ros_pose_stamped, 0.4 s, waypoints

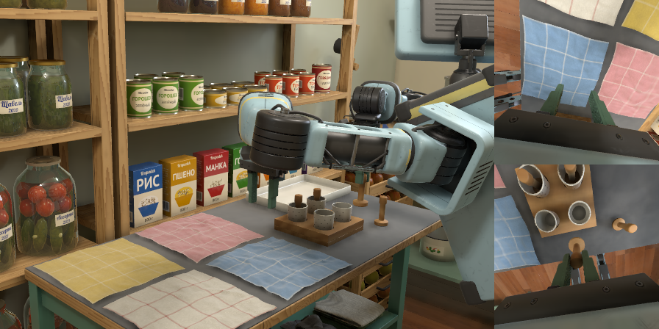R 355 17 170, -1 1 -100, 2 -100 -1, 21. L 443 323 156, 1 0 -100, 100 1 1, 49. Base. Camera -388 1320 575, 64 -73 -25, -74 -67 3
right_pose: {position: {x: 0.3549, y: 0.0171, z: 0.1699}, orientation: {x: -1.000, y: -0.011, z: 0.004, w: 0.006}}
right_gripper: {position: 0.0208}
left_pose: {position: {x: 0.4428, y: 0.3234, z: 0.1557}, orientation: {x: 0.702, y: 0.712, z: 0.003, w: 0.003}}
left_gripper: {position: 0.0488}
base: {forward: 0.0000, left: 0.0000, turn_left: 0.000}

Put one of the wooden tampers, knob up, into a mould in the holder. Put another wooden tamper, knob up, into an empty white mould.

right_pose: {position: {x: 0.4214, y: 0.0812, z: 0.1618}, orientation: {x: -1.000, y: -0.011, z: 0.002, w: 0.007}}
right_gripper: {position: 0.0191}
left_pose: {position: {x: 0.4430, y: 0.3235, z: 0.1556}, orientation: {x: 0.702, y: 0.712, z: 0.002, w: 0.003}}
base: {forward: 0.0002, left: 0.0000, turn_left: 0.000}
